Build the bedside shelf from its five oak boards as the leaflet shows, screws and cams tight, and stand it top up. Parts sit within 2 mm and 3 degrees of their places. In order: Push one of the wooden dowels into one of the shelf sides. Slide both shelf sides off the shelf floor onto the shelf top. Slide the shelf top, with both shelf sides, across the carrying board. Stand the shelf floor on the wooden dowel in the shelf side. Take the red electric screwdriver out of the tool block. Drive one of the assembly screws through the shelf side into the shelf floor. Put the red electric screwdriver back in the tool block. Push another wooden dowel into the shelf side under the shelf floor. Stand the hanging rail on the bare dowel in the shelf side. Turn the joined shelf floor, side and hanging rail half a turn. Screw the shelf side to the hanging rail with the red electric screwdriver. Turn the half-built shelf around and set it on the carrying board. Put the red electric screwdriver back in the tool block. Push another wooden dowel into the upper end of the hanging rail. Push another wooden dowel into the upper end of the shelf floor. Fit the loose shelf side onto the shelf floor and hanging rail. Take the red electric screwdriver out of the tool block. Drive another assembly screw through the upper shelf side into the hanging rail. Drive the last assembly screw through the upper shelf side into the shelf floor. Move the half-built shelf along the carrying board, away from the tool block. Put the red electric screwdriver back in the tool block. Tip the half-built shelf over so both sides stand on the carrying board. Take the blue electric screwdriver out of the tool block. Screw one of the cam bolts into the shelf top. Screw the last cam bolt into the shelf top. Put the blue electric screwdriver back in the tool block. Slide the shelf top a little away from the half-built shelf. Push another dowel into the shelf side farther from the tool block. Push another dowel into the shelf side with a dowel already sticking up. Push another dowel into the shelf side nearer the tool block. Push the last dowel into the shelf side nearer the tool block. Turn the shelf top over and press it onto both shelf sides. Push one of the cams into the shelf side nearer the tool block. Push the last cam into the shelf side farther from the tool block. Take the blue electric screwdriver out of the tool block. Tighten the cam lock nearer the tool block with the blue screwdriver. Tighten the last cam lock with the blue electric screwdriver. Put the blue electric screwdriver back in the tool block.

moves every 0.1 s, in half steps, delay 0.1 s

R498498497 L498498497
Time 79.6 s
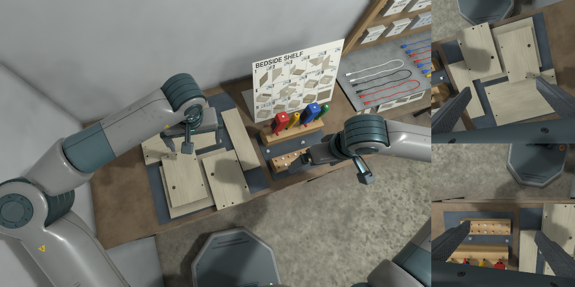C570 R579670292500600500401500483128e660616272 L485657307500600500401500483128e417602258

R498496497 L498496497
R499488498e497492504 L499488498e502492503
R499476498e497478504 L499476498e502480503
R499462498e497466504 L499462498e502466503
R500452496e497456502 L500452496e502458503
R498442497e497448502 L498442497e503450501
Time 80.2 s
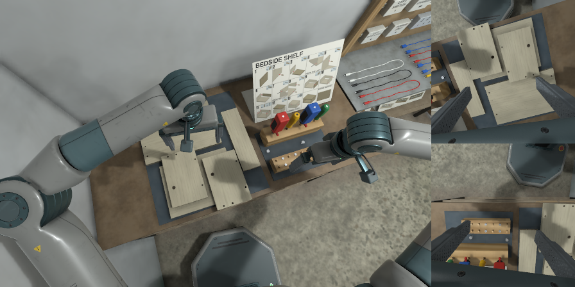C570 R579666293500600500401500483128e660610272 L485653307500600500401500483128e417596258

R498434497e497444502 L498436497e503446501
R498436497e497444502 L498436497e504446503
R499440498e497446504 L498440497e504448503
R499444498e497448504 L499444498e502450503
R499446498e497448504 L499446498e502450503
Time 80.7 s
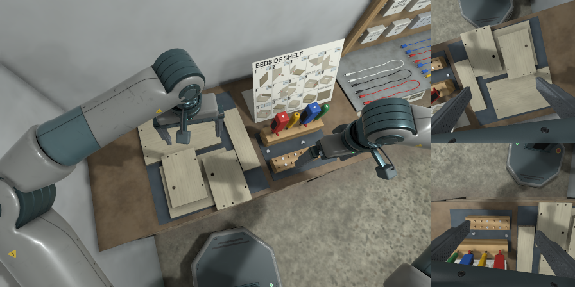C570 R579653292500600500401500483128e660598272 L485640307500600500401500483128e417584258

R498446497e497448504 L499446498e502450503
R498444497e497448504 L498446497e502450503
R498444497e497448504 L498444497e501448502
R498444497e497448504 L498444497e501448502
R498444497e497448504 L498444497e502448503
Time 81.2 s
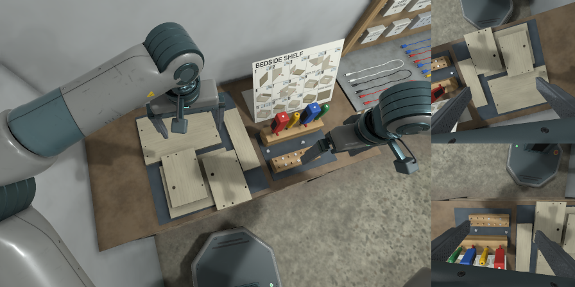C570 R579641292500600500401500483128e660586272 L485628307500600500401500483128e417572258

R499442498e497446502 L498444497e502448503
R499444498e497446502 L498444497e502450503
R499444498e497448502 L498444497e502450503
R498446497e497450504 L498446497e502450503
R498444497e497448504 L498446497e502450503
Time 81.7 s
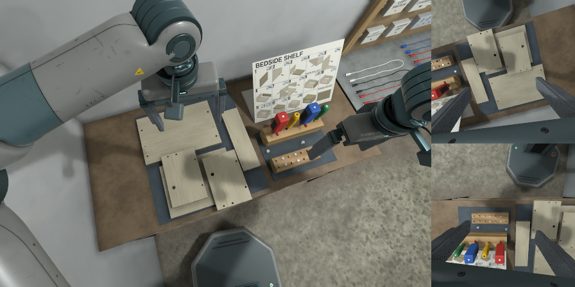C570 R579629293500600500401500483128e660574272 L485616307500600500401500483128e417560258

R498446497e497448504 L498446497e502450503
R498448497e497448504 L499448498e502450503
R498454497e497452504 L499454498e502452503
R498462497e497460504 L498464497e500462504
R498476497e497474504 L500476496e500476504
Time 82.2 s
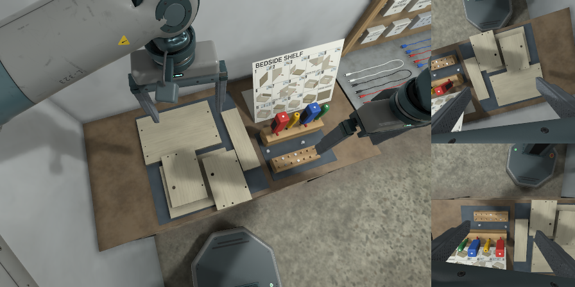C570 R579618292500600500401500483128e660563272 L485605307500600500401500483128e417549258

hold
hold
R499496498
hold
hold
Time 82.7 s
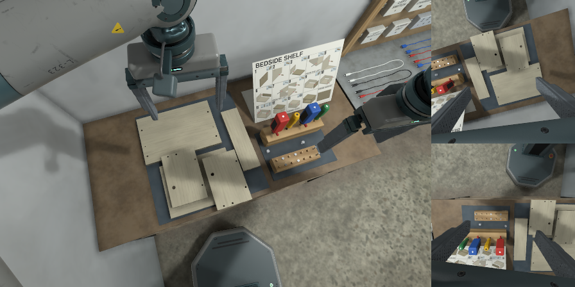C570 R579616293500600500401500483128e660561272 L485603307500600500401500483128e417547258

hold
B502498502
B507488512
B516475526
B523465536
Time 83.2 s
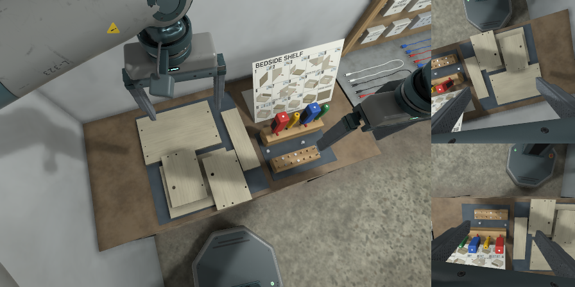C570 R577615297500600500402500480128e661561281 L483603308500600500402500479128e418547258

B526462539
B523466534
B516477523
R493492483
hold
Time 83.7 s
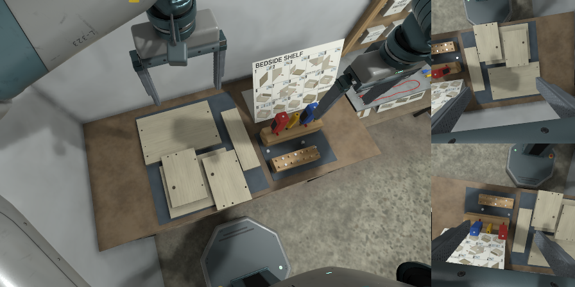C570 R580617317499600499405499470128e661561306 L485604319499600499405499470128e421547258

hold
hold
hold
hold
hold
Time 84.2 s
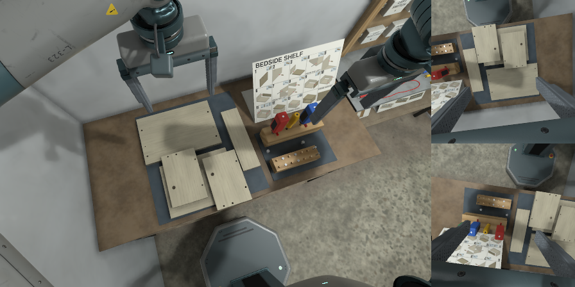C570 R577616314500600500405500470128e661561305 L483603315500600500405500470128e422548258

hold
hold
hold
hold
hold
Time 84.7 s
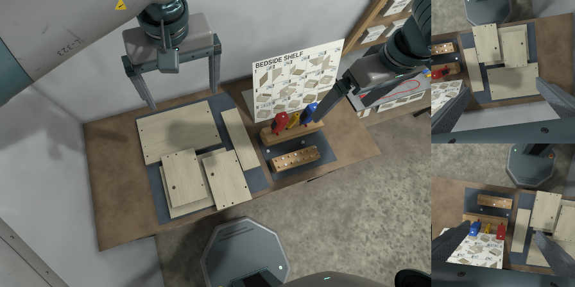C570 R577616313500600500405500470128e661561305 L483603315500600500405500470128e421547258

L501500502
hold
hold
hold
hold
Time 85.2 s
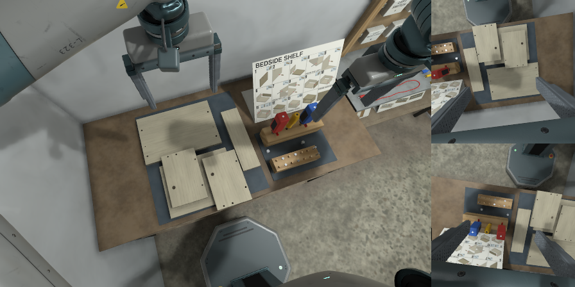C570 R578616314500600500405500470128e661561305 L483603316500600500405500470128e422547258

L502498495501498497500
R498498497 L524504498499494487500
L554512502499488473500
L590520505500482454500
L616522506499476441500e477564513
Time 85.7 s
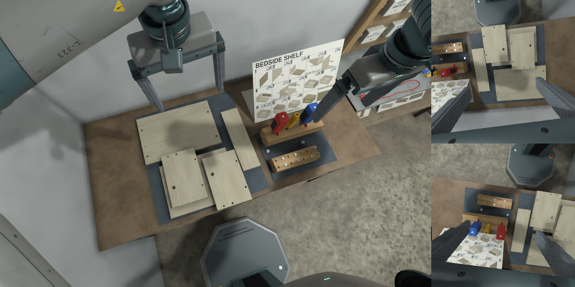C570 R578616314500600500405500470128e661561305 L491605316513599500408512464128e420551259

L626512504496470431500e474574510
L626498504491468427500e476578511
L620484506487466427500
L613472510482466427500
L601460512477466430500
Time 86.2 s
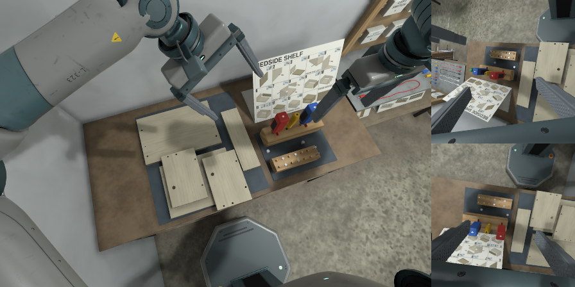C570 R578616314500600500405500470128e661561305 L516606318556583503432548445128e416564260

L589452516474468430500
L575442522471468432500
L563436526467468434500e495578507
L550432532464470436500e496574505
L539430537461470435500
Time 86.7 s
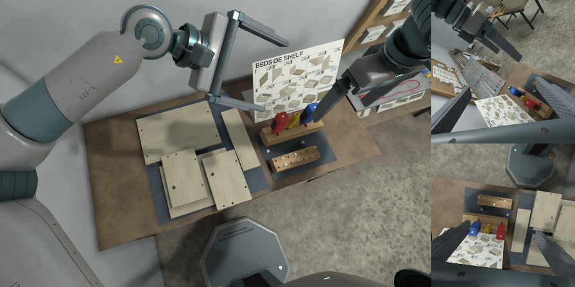C570 R578616314500600500405500470128e661561305 L535593324590543508481556419128e413583262

L527430544457470437500
L514434549456472438500
L501436555455474440500
L491440558452474440500
L482446561451474441500
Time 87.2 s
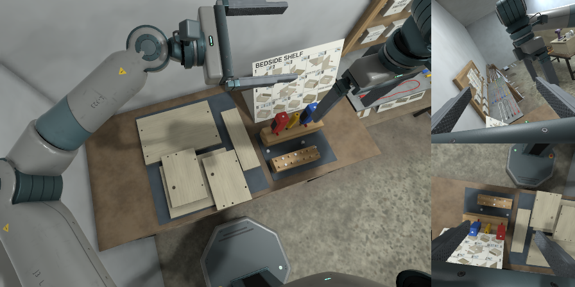C570 R578616314500600500405500470128e661561305 L538579336598503521519526405128e414599263

L475452565451474442500
L467460567450476443500
R496498493498500501460 L459466569450476443500
R480506484490496510460 L450476570448476444500
R460514470479494519460 L445484570448476444500
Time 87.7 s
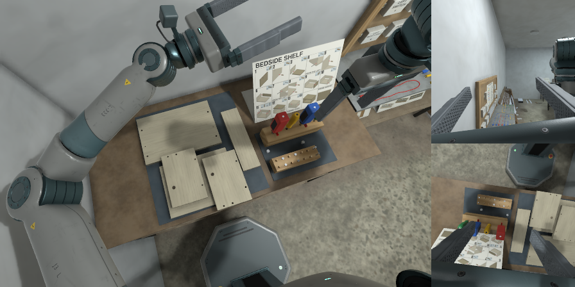C570 R577616313498600498405498469088e661561305 L530571351587475543537476410128e416612262

R436524451463490532460 L438496569446478445500
R416528437452488541460 L435506569446478445500
R403522430444490548468 L430514567446478445500
R396510430442494551500e495576519 L427524562447476447500
R394498431440498552500e492578518 L424536557447476447500
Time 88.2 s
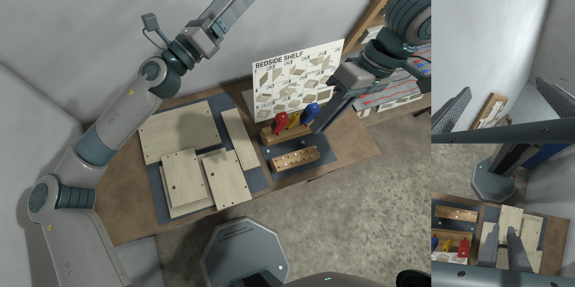C570 R559622301472589463413460470016e661574309 L516573367565466568530429436128e418622261

R392486435440504552500e489582518 L421544551447476447500
R392474446439512550500e487582517 L422554544447476447500e517556490
R392466460438520549500e486586515 L419562539449476446500e519558489
R393460478439526546500e485588511 L421576531449476446500e520558486
R395458493438532542500e484592509 L420586522449474446500e518558483
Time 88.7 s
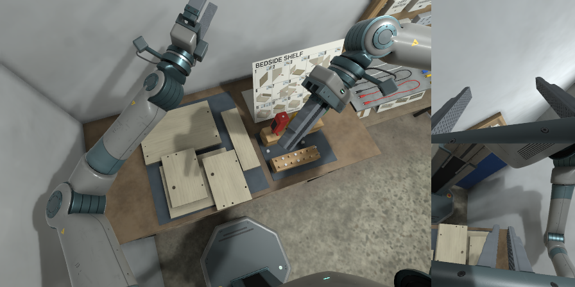C570 R536617290441549435434425504016e658591312 L499585377539477589503404474128e420633258

R396460511441538538500e484592504 L420596513449474446500e520556482
R400468526441544533500e486594499 L420602504449474446500e519556480
R405478544442550528500 L423610493449472446500
R411492557444554522500 L425618480448470449500
R419512568444558515500 L428626470448470449500
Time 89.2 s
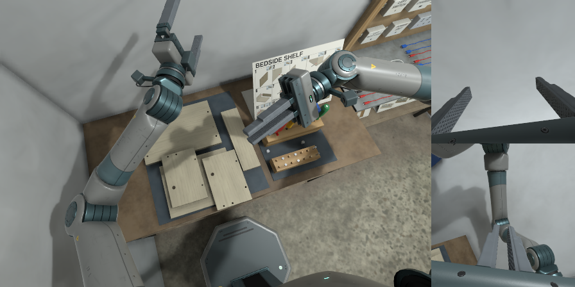C570 R515611297415505448462426555016e655610312 L481609378515503599464407508128e423645252

R430532579448560509500 L430632461450470448500
R440556582449562499500 L433638450450468448500
R450576583450562493500 L437642441451466450500
R463598576450562485500 L442642429450466452500
R476614571453562478500 L445642423451466454500
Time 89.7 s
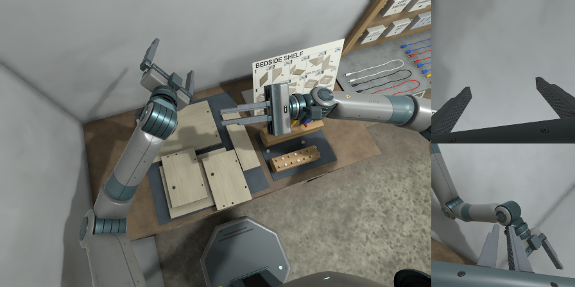C570 R502624315401494491495454589016e653628308 L467639367500537593428436525128e426657244

R489630559455558468500e487520498 L451638413451466459500
R502634545459552464500e483504507 L458628413453468462500
R508600526470536471500e487496510 L473588435467478475500
R508552509 L486544467
L496510489494496497500
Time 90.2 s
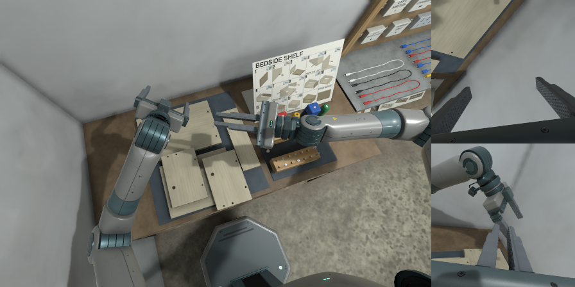C570 R501647324404516523519477595016e651630307 L459663352496562579410464524128e427664235

hold
hold
hold
R498498497
hold
L500496496
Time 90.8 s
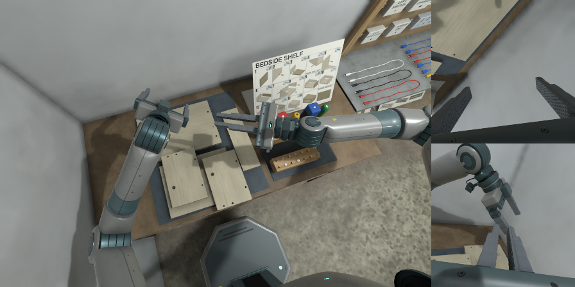C570 R502647324404516523519478595016e651630308 L459663352495563578410464523128e427664236

hold
R501498497
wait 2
R513552499487514482500 L489540460484488488500
R529604502472528463500 L478584420468476476500
R546642500463534447500 L471614388456468470500
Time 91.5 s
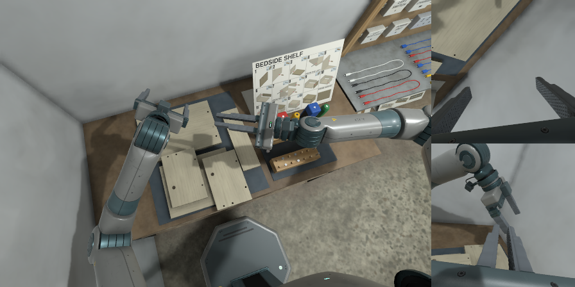C570 R503652325406522527522480595016e650628309 L458666349495567574408469522128e427666233

R558650493462534441500 L471614376451464470500
R571646483462530437500 L476606371449464471500
R583640476460526433500e456458536 L481594373451466475500
R596630471462522432500e453454535 L486574389457470481500
R606620468461520430500e452456534 L489554412467478486500
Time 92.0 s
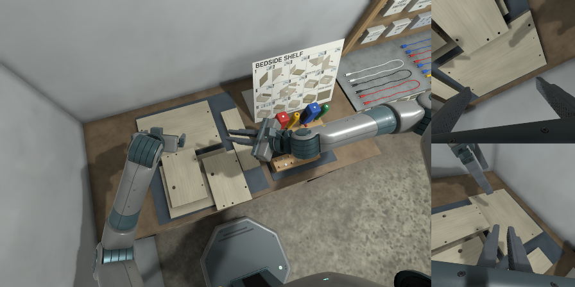C570 R517684323434568533539493592016e642621316 L453690323497589546400495503128e429673222

R616606462462516429500 L495530446479486491500
R624592455460512429500 L497514474
R629576452460508429500
R634562452460506429500
R637546450461502430500
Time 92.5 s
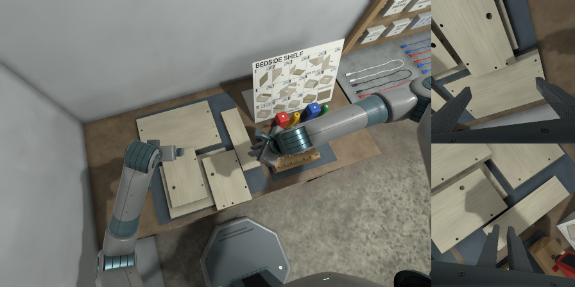C570 R543706314481597513546497589016e633612321 L452696314499594535400500495128e429674220

R636532451460500433500
R616520458465500442500
R591512467472500454500
R554504479482500471500
hold
